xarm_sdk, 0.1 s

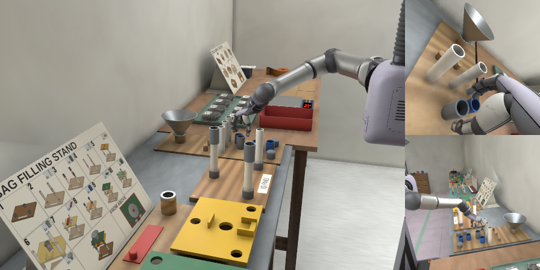R 535 -279 75, 0 0 -100, 87 -49 0, 51, tips 12 7 105, 20 71 105, 5 71 105, -8 34 55. Base. Camera 262 1096 617, 28 -89 -37, -95 -30 -1
arm.set_servo_cartesian([535.3, -279.5, 74.8, 179.9, -0.1, 60.4])
arm.set_gripper_position(538)
arm.move_thumb(12.2, 7.3, 104.7)
arm.move_index(19.8, 70.9, 105.3)
arm.move_middle(5.0, 70.9, 105.2)
arm.move_ring(-8.3, 33.9, 55.4)
base.move(0.0, 0.0, 0.0)

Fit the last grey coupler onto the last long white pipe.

arm.set_servo_cartesian([536.7, -282.2, 67.0, 179.9, -0.1, 60.4])
arm.set_gripper_position(490)
arm.move_thumb(12.2, 10.3, 104.7)
arm.move_index(19.8, 66.9, 105.3)
arm.move_middle(4.9, 66.9, 105.2)
arm.move_ring(-8.3, 34.3, 55.7)
base.move(0.0, 0.1, 0.0)
